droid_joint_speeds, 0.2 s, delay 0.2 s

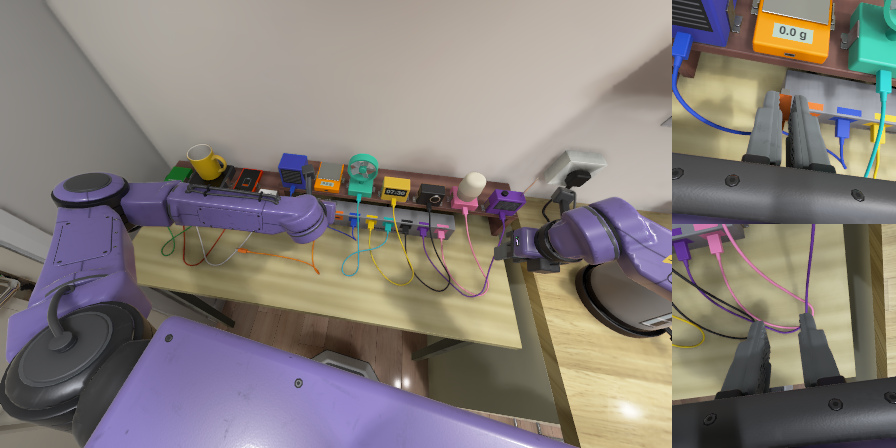R joints 123 76 54 130 57 83 24, 450 -272 186, 30 4 -95, 12 -99 0, 28. L joints 75 55 84 130 -3 95 63, 503 169 135, 70 8 -71, 11 -99 0, 11. Torso joints 827. Base. Head 16 57. Camera 117 19 680, 52 15 -84, 28 -96 0

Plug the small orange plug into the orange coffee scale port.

[0.00, 0.00, 0.00, 0.00, 0.00, 0.00, 0.00, 0.70, -0.01, 0.00, -0.02, 0.00, -0.06, 0.01, 0.02, 1.00, 0.000, 0.000, 0.000, 0.00, 0.00, 0.00]
